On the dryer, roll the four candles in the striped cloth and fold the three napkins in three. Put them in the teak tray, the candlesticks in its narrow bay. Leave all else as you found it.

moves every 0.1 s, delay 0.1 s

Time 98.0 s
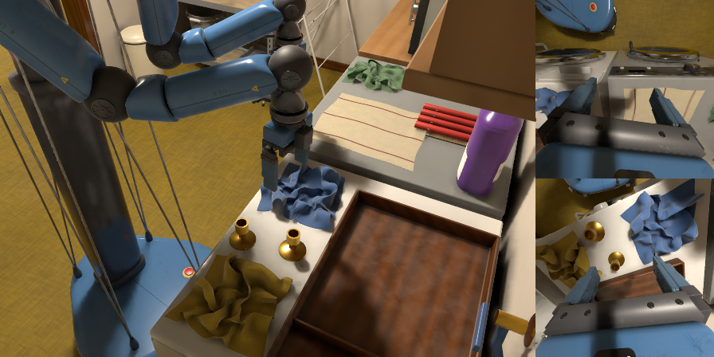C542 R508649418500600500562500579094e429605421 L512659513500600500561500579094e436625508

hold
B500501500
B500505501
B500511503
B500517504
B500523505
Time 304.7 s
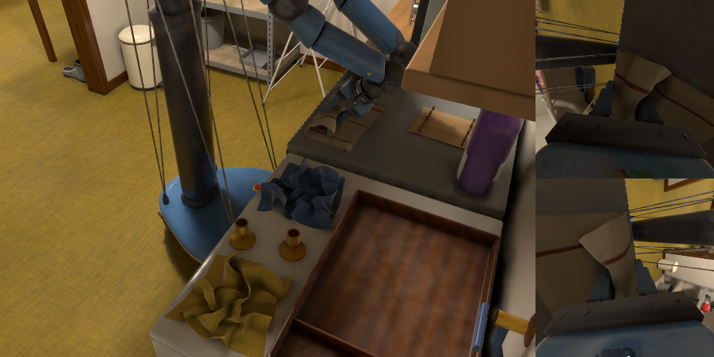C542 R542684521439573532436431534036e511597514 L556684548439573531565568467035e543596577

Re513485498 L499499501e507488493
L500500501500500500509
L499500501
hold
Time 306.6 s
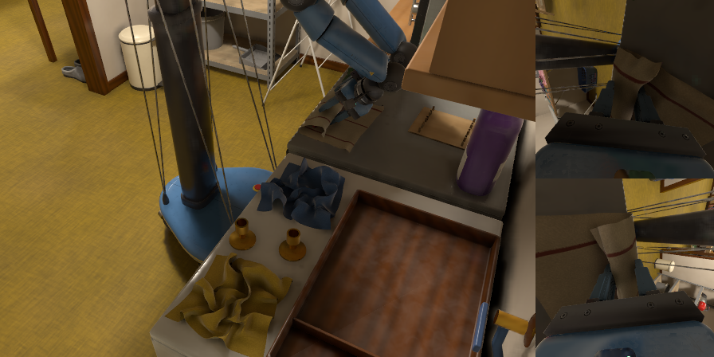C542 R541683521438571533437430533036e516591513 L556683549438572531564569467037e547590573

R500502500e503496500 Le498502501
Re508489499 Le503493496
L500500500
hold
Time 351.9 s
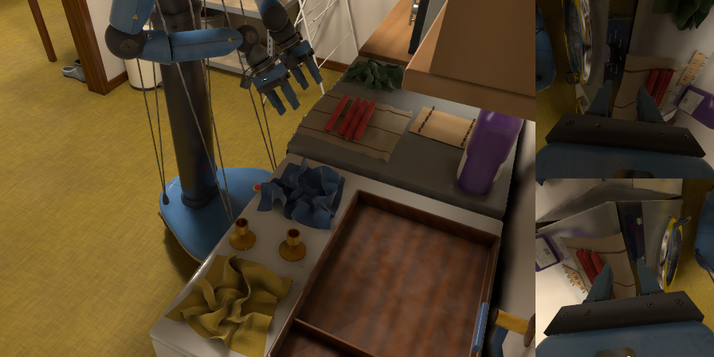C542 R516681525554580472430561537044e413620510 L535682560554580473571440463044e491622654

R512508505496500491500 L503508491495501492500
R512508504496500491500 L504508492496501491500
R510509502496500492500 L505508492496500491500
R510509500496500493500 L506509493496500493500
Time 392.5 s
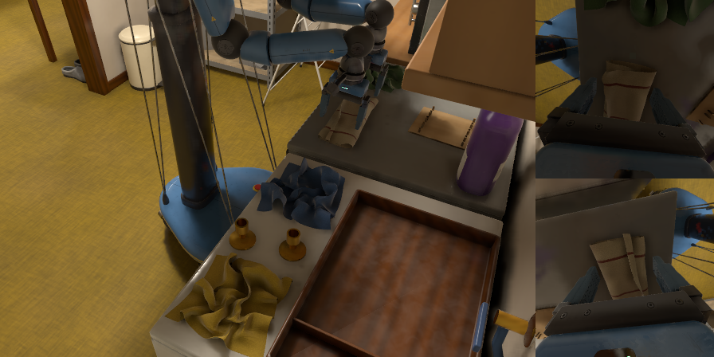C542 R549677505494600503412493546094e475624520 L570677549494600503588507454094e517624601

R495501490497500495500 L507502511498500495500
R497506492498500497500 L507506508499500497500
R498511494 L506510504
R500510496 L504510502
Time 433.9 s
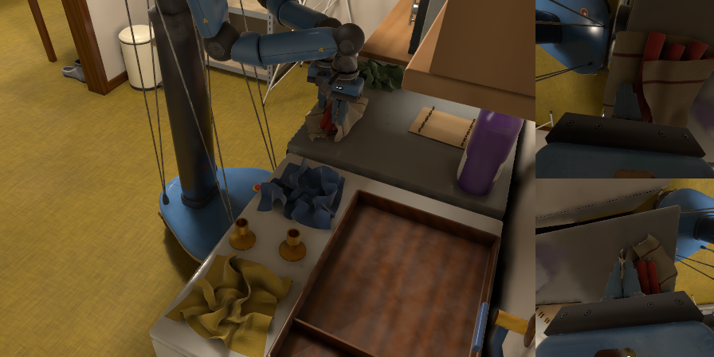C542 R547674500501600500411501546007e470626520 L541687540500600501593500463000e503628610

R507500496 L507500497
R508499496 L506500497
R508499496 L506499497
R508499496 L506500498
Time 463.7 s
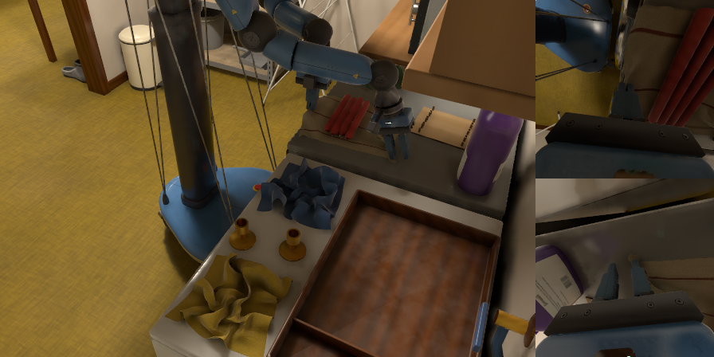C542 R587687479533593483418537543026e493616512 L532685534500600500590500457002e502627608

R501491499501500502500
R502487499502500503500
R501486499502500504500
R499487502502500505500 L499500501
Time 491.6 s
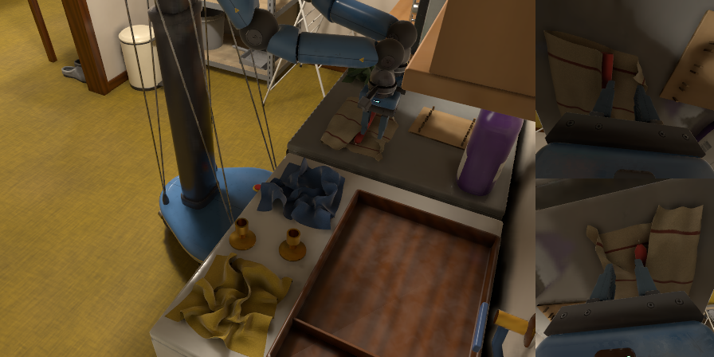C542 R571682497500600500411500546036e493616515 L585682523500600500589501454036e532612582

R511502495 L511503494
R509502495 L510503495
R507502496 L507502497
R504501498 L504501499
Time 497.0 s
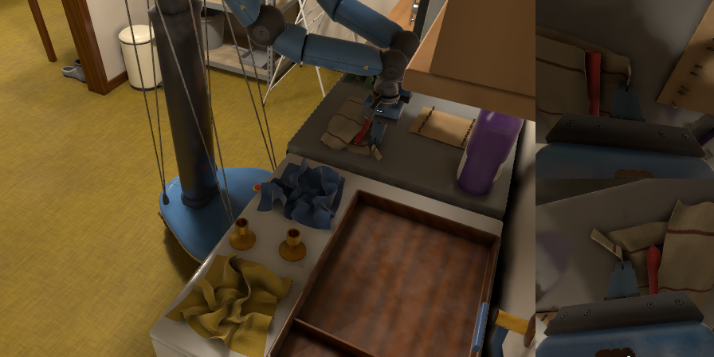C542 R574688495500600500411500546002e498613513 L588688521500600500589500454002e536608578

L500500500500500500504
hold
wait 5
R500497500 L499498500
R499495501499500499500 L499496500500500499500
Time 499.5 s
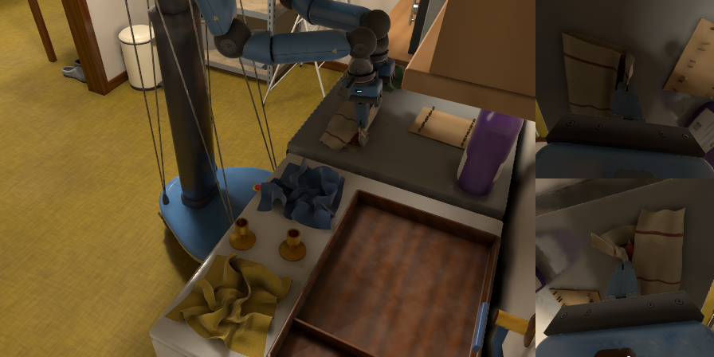C542 R564678501515599493413517546002e477624520 L577677527514599493588484455002e519621593

R491504504501500502500 L492504504501500502500
R491505504501500503500 L492504504501500502500
R492506504501500503500 L492505504501500503500
R493506504502500504500 L492506504502500504500
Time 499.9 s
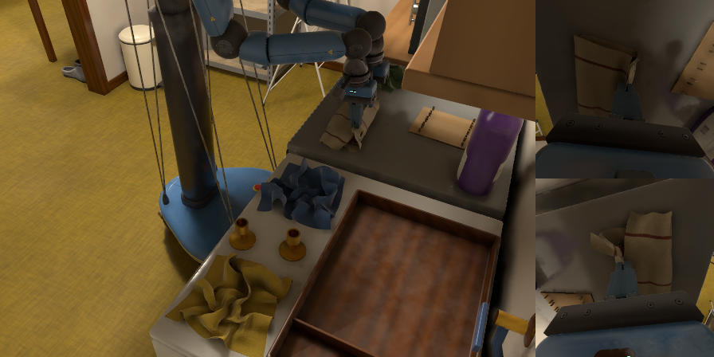C542 R560680503512599494412513546002e474625521 L573679529512599494588487455002e517622595

R494506503503500505500 L494507503503500505500
R496506502502500504500 L496506502502500504500
R497505501501500503500 L497505502501500503500
R498503501501500502500 L498503501501500502500
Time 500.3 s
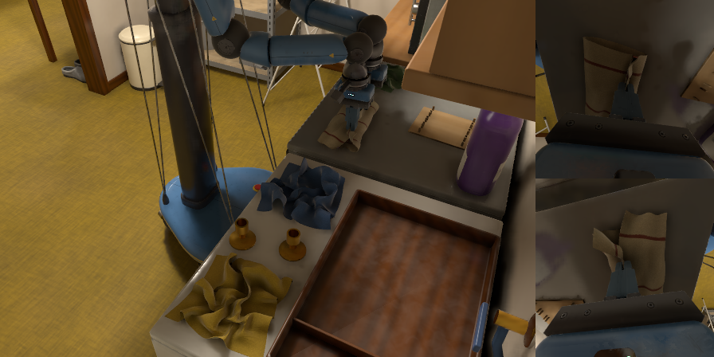C542 R557683504506600497411507546002e475624520 L571682530506600497589494454002e518622594

L499501501
hold
hold
hold
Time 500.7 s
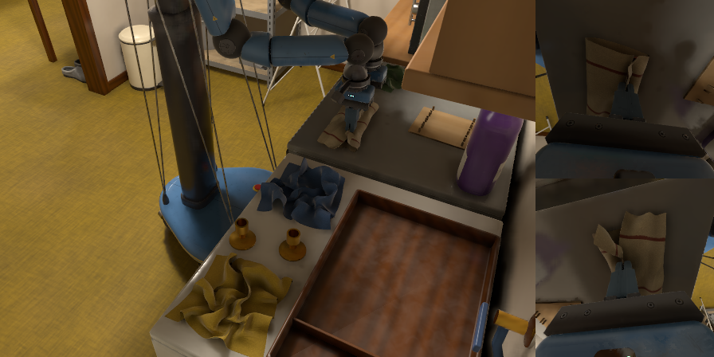C542 R557683504504600498411505546002e476624520 L571683530504600498589495454002e518622594

hold
hold
R499501500501500502500 L500501500501500503500
R499502500503500505500 L499502500503500505500
R500502500503500506500 L500503500503500506500
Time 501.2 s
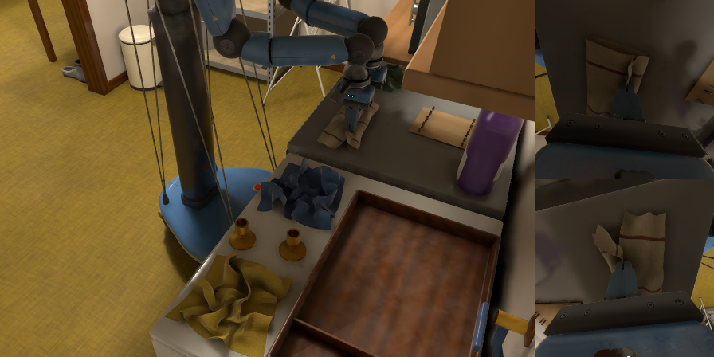C542 R557683504503600498411504546002e476624520 L570683530503600498589497454002e519621594

R501502500503500506500 L500503500503500506500
R500502501503500506500 L500503500503500506500
R500501501503500506500 L500503501503500506500
R500501500502500504500 L500503501502500504500
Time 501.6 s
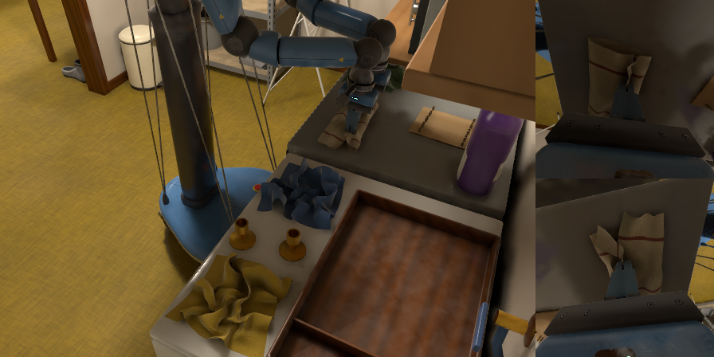C542 R557684504494600503411494546002e482622518 L570684530494600503589507454002e523619590

hold
hold
hold
L501500500
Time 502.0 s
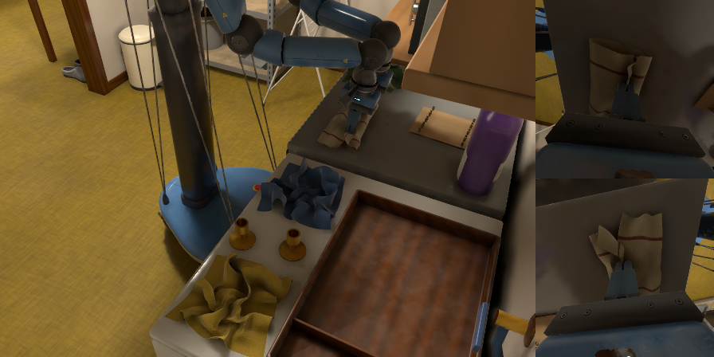C542 R557684504491599505412490546002e484621518 L570684530490599505588511454002e525617588

hold
hold
hold
hold
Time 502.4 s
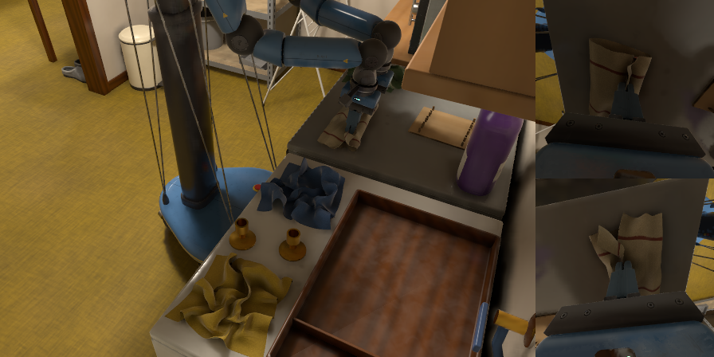C542 R557684504491599505412490546002e484621518 L571683530490599505588511454002e525617588

L500500500
hold
hold
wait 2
L500500500
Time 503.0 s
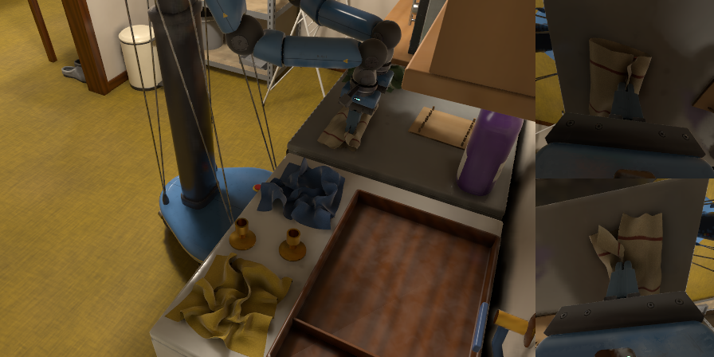C542 R557684504491599505412490546002e484621518 L571683530490599505588511454002e525617588

hold
hold
hold
R499501500500500500514 L499502501500500500514
R499501500500500501500 L498504501
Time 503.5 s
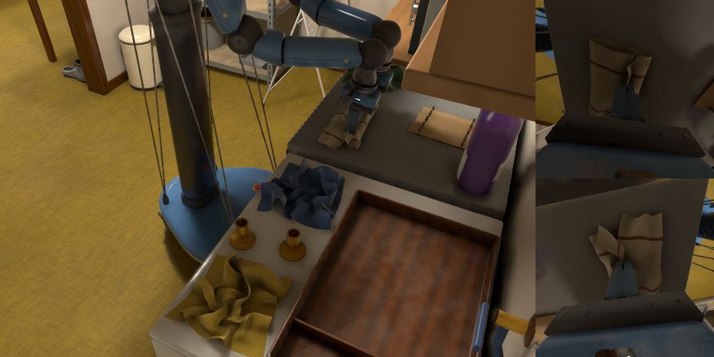C542 R557684504491599505412490546002e484621518 L570683530490599505588511454002e525617588

R498500501 L498503501501500501500
R498500501501500501500 L498503502
R498500501 L497502502
R497500501 L496501502501500501500
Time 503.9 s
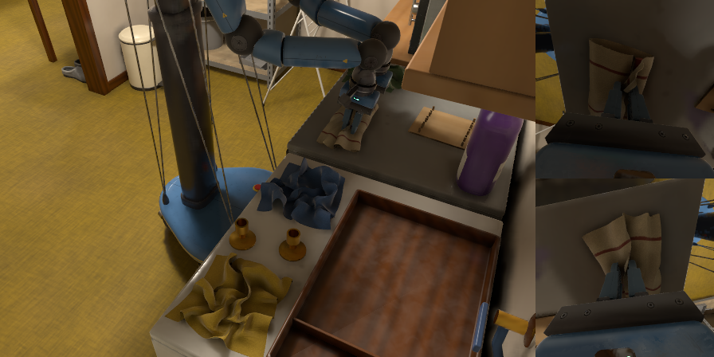C542 R556684505490599506412488546016e484621518 L570684531490599505588512454016e525618588

hold
R499500501
hold
hold
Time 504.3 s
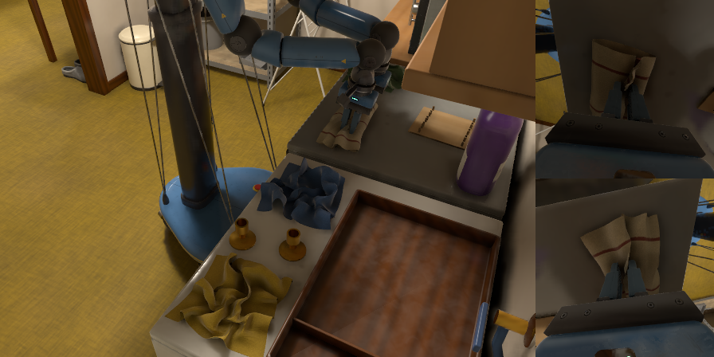C542 R555684505490599506412488546016e483621518 L569684531489599506588512454016e524618588

hold
R500497500 L499498501
R500495500 L499496501499500500500
R499494501499500499500 L499494500499500499500
R499495501 L499494500
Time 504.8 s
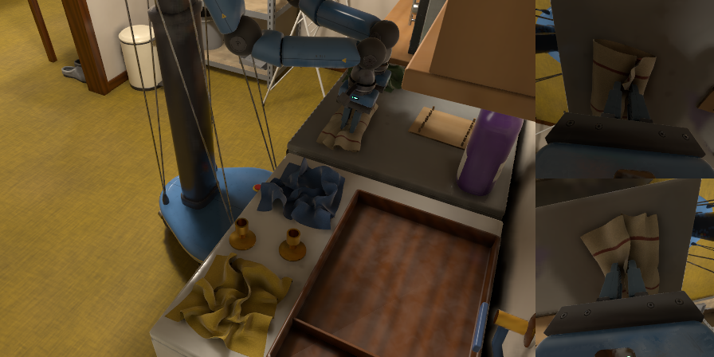C542 R555683505490599506412488546016e483621518 L569683531489599505588512454016e524618589

R499497500
L500499500
hold
hold
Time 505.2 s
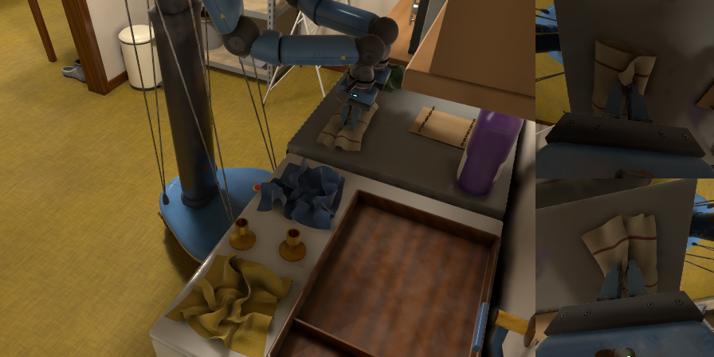C542 R555682505491599505412490546016e482622518 L568682531490599505588511454016e523618589

R497499502499500499517 L497499502499500498517
R494498504499500497500 L493498504498500497500
R491498505498500495500 L491499505498500496500
R492499504497500494500 L492500504497500494500
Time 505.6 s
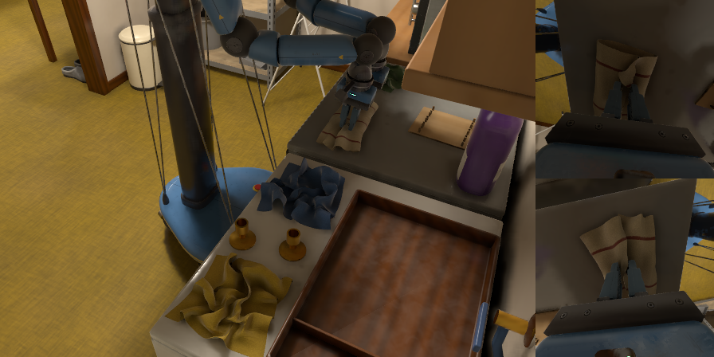C542 R554682506492600504412492546018e480623519 L567681532492600504588509454016e521620592

R494501503497500495500 L494501503497500494500
R496503502497500495500 L496502502498500495500
R499503501498500496500 L499503500498500496500
R500503500499500498500 L500503500
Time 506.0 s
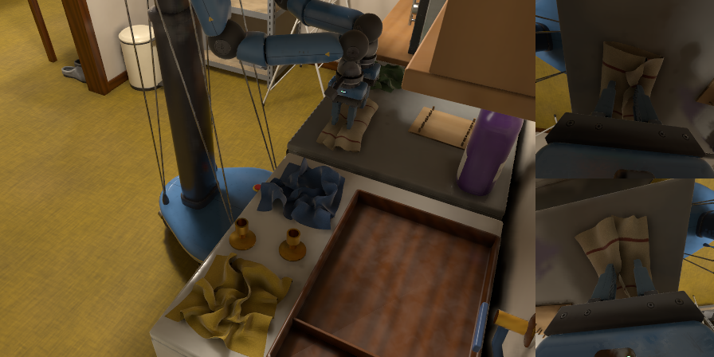C542 R551682507501600499411501546033e472625521 L565682533501600500589499454033e516623597

L500501500499500499500
hold
hold
R499501500500500499500 L500501500
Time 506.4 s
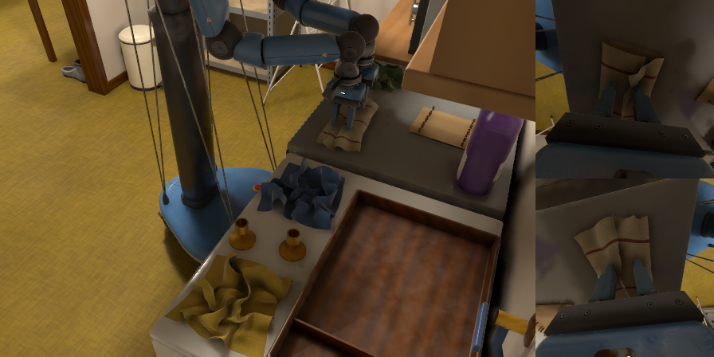C542 R551683507503600498411503546033e471626521 L565682533503600498589497454033e514624598

R499503500 L500503500
R500503500 L500504500500500499500
R500503500499500499500 L500503501
R500503500 L500503501
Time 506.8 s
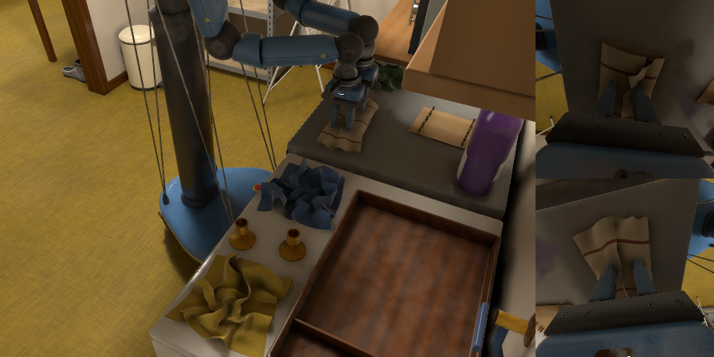C542 R551684507504600498411504546033e470626522 L565683533503600498589496454033e514624598

R499503501 L500503500499500499500
L499503500
hold
hold
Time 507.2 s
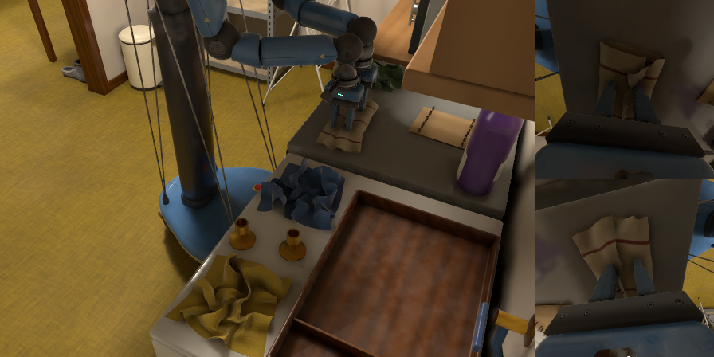C542 R551684508504600498411505546033e470626522 L565684533505600497589495454033e514624598

L500502500
hold
hold
hold
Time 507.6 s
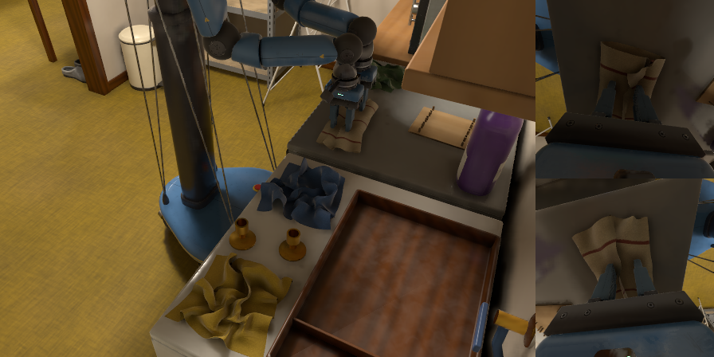C542 R551684508504600498411505546033e470626522 L565684533504600497589495454033e514624598

R501502500500500500497 L500502500500500500497
R501502499 L501502500
R502502499
L501502500
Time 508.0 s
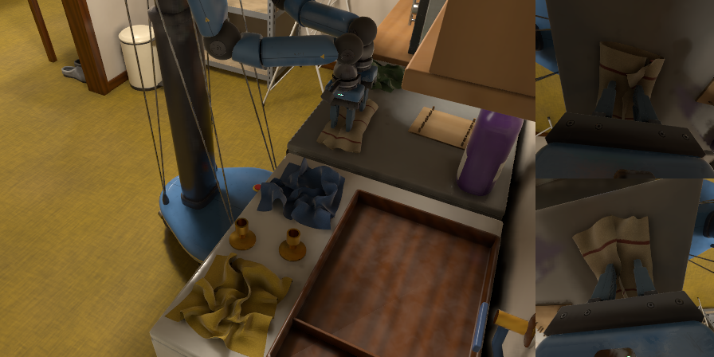C542 R551684507504600498411505546033e470626522 L565684533504600497589495454030e514624598

R501502499500500499508 L501501499500500500497
R501502499500500499497 L501501499
L501501500500500500497
R501502499 L501501500
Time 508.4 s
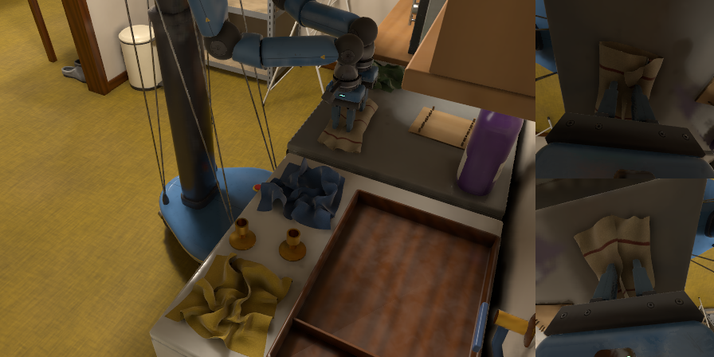C542 R552684507505600498411505546030e470626522 L565684533505600497589495454025e514624598

L502501499500500501497
R501502499
R501501499500500501497 L502501499500500500497
R501501499
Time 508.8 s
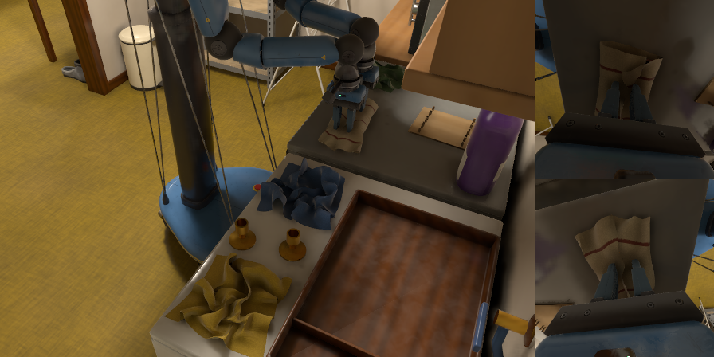C542 R552684507505600498411506546027e471626521 L566684533504600497589495454022e515623598

R501501499500500500497 L502501499500500500497
R502501499
R502501499500500500497 L501501499500500500497
R502501499 L502502499
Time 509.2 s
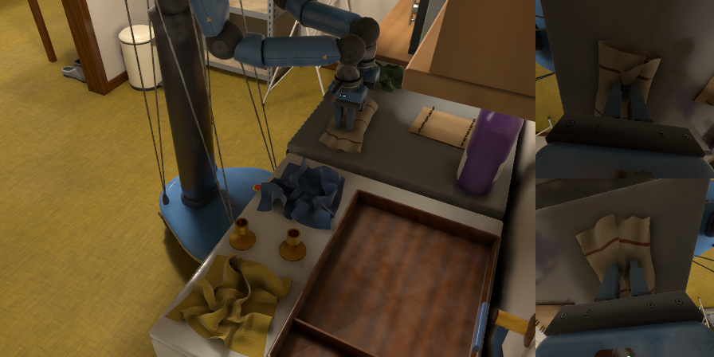C542 R553684507505600498411505546019e471625521 L566684532504600497589495454014e515623597

R502501499500500500497 L502502499500500500497
hold
R502502499500500500497 L501501500500500500497
R502502498 L502501500
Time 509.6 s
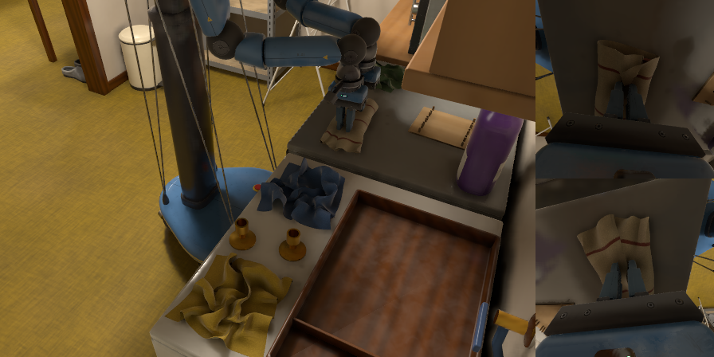C542 R553684506504600498411505546013e472625521 L567684532505600497588495454007e515623597

R502501498499500500497 L502502499500500501497
hold
R501502499500501500497 L501501500
hold
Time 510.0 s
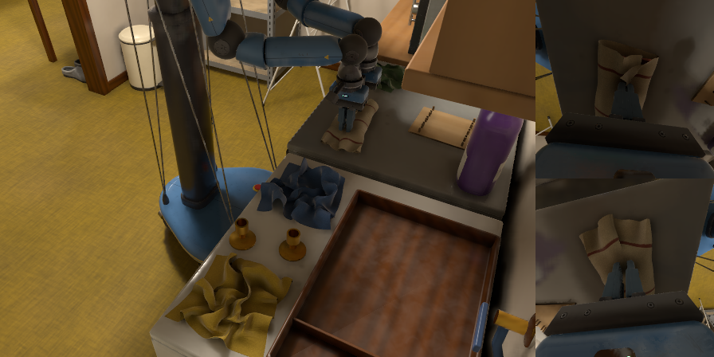C542 R554684506505600497411505546007e473625521 L567684532504600497588495454002e516623596

R500502500500500500500
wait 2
R500501500501500501500 L500500500501500501500
R500500500501500502500 L500499500
L500499500501500501500
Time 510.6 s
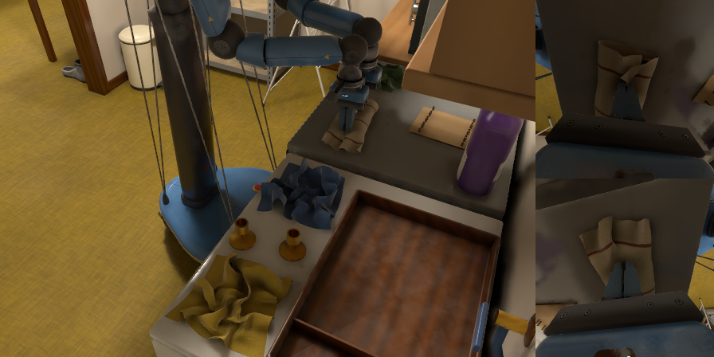C542 R554684506504600498411505546007e473625521 L567684532503600498589496454002e516623596

R500500500500500500495
R499500500 L500499500
hold
hold
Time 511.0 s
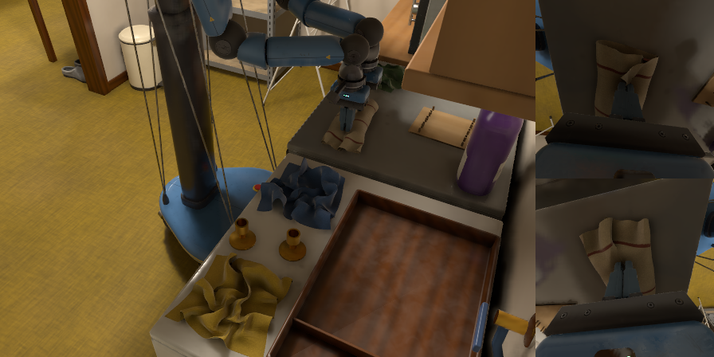C542 R554684506504600498411504546002e473625521 L567684532502600499589497454002e517623596

hold
hold
hold
hold
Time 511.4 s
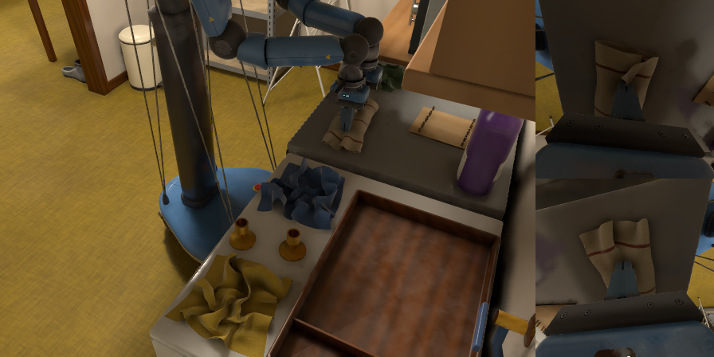C542 R554684506504600498411504546002e473625521 L567684532502600499589497454002e517623596

hold
R500500500501500501500 L500499500
R500499500 L500498500
R499497500 L500497500500500501500
R499496500500500501500 L499496500
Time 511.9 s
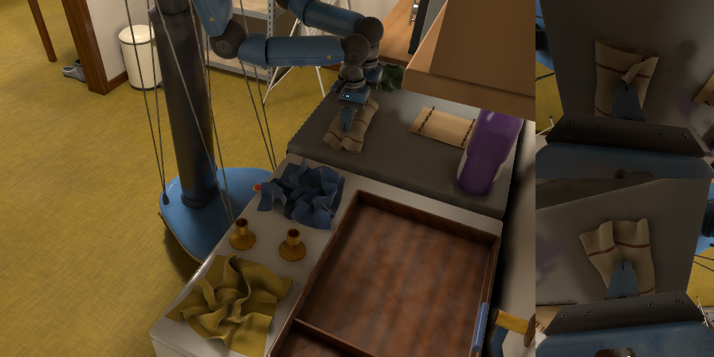C542 R554684506503600499411503546002e474625521 L567683532503600498589497454002e517623596

R499495501 L499495500501500501500
R500495501501500501500 L499495501
R500495500501500501500 L499496501501500501500
R500496500 L499497501
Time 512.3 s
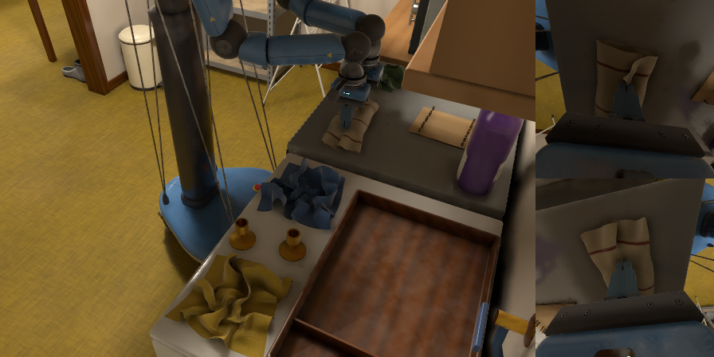C542 R554682506501600499411501546002e474625521 L567681532501600499589499454002e517622595

R500497500500500501500 L500497500500500501500
R500498500 L500498500
hold
hold
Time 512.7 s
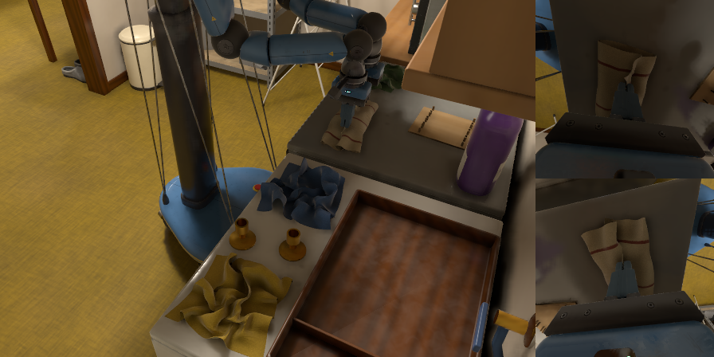C542 R554681506500600500411500546002e475624520 L567680532500600500589500454002e518622595

hold
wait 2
R498500501500500498504 L498500501500500499497
R497501502499500497500 L497501502499500497500
R495502503497500495500 L495502502497500495500
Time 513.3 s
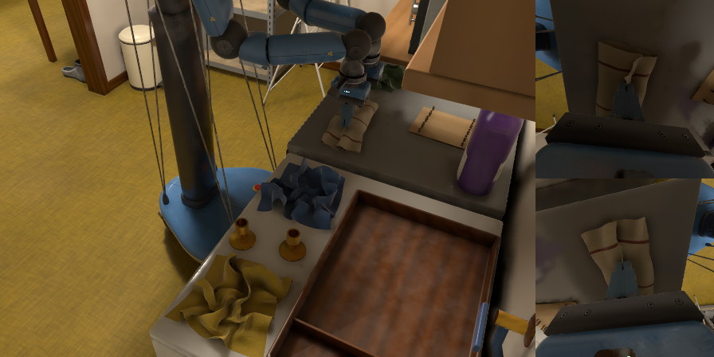C542 R553681506502600500411502546002e474625521 L567681532501600500589499454002e517622595

R493502504496500493500 L493502503496499494504
R492502504496500493500 L493502504496499493500
R492501504497500494500 L492501504497500493500
R493501504497500494500 L492501504497500493500
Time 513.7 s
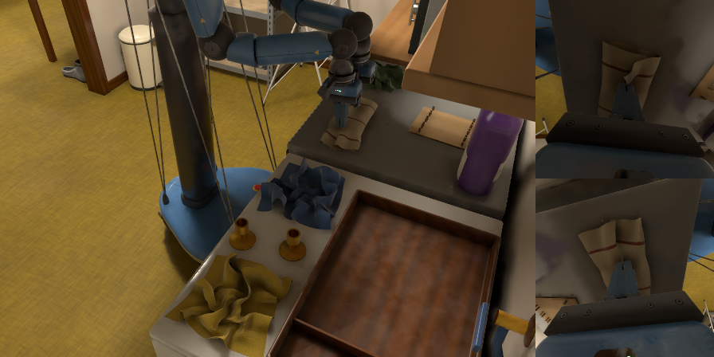C542 R550682508511599494412512546002e466627523 L564681534510599494588488455002e512625601

R493501503497500493500 L493501504497500494500
R492501504497500493500 L493501504497500494500
R492500504497500494500 L492500504497500494500
R492500504497500495500 L492500505497500494500
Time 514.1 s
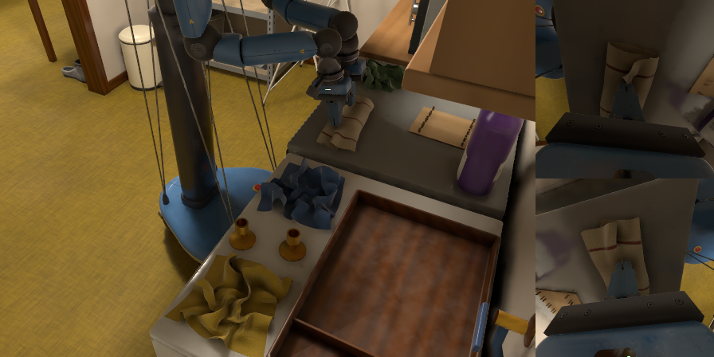C542 R547682510521597490414523545002e457628524 L561682535520597490587478455002e506627607

R492500504497500495500 L492500504497500495500
R492500504497500495500 L492500504497500495500
R492501504497500495500 L492501504497500495500
R492501504498500495500 L492501504498500496500
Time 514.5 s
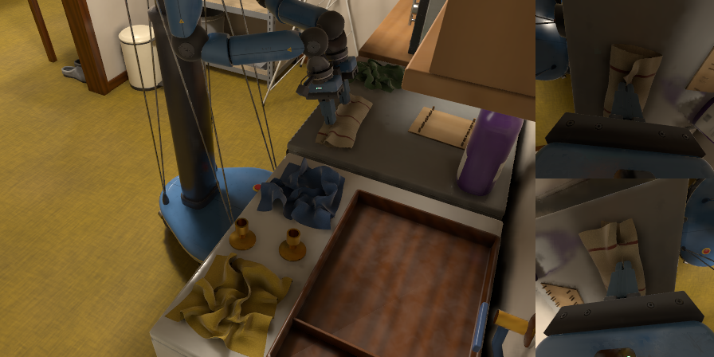C542 R544682511528595485416532544002e449629525 L557682537528595485584469456002e501628614

R492500504498500495500 L493500504498500496500
R492500504498500496500 L492500504498500495500
R493500504498500496500 L492500504498500495500
R493500504498500496500 L493500503497500496500
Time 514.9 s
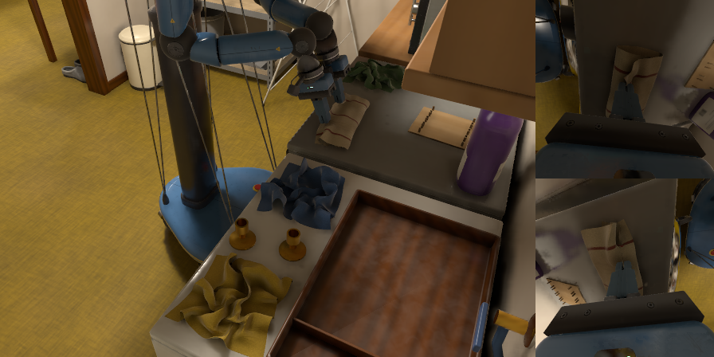C542 R540682513534592482418538543002e441628526 L554682539534592483582462458002e498629620

R494500503498500496500 L494501503498500497500
R496500502 L496500502499500498500
R497501501499500498500 L497500502499500498500
hold
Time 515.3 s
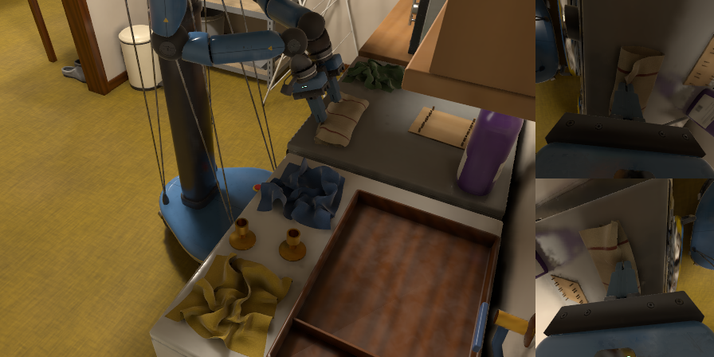C542 R538682514538590480420543542002e436628525 L551682540538590480580457459002e495629624

R500500501
hold
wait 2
R499500500 L499500501
R497500501499500499500 L497501501500500499500
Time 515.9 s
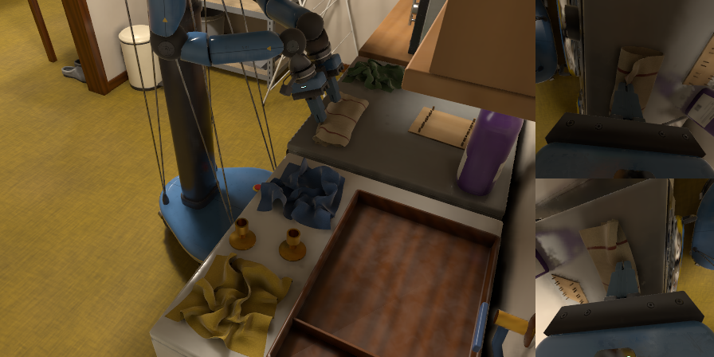C542 R538683514539590480420544541002e435628525 L551682540539590480580456459002e495629625

R495500502499500498500 L495501502499500498500
R494500503499500497500 L494501503498500497500
R494501503498500497500 L494500504498501497500
R495501503498500497500 L495500503499500497500
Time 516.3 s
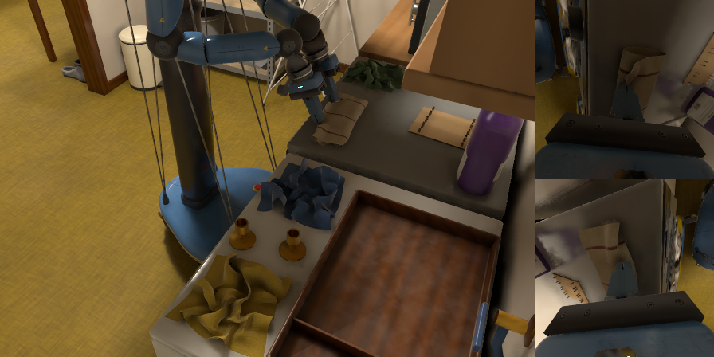C542 R536683515541588478422547541002e432627525 L550683541541589479579454460002e494628627

R496500502 L496501502499500498500
R498500502500500499500
L499500500500500499500
hold
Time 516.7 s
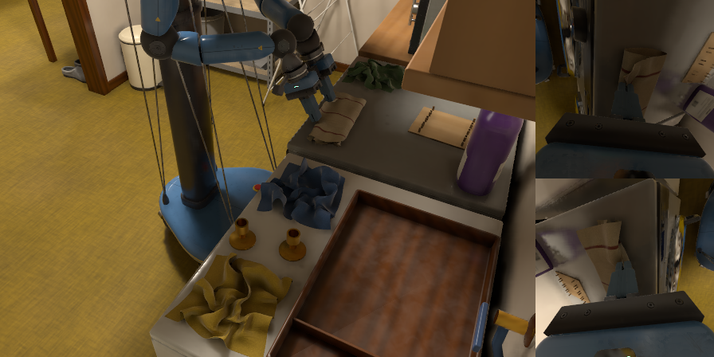C542 R534683516544587477423550540002e429627524 L548683542543587477577451460002e493628630

L500500500500500500500
hold
R499499500500500500524 L500499500500500500524
R498499500 L499499501
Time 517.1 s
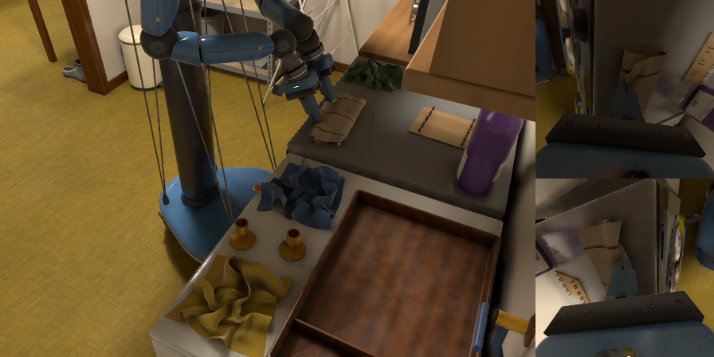C542 R534683516544587477423550540002e429627524 L548683542544587477577450460002e493628630

R497499501 L498498501
R497499502 L497498502
R496500502 L496499502
R496500502 L496500502
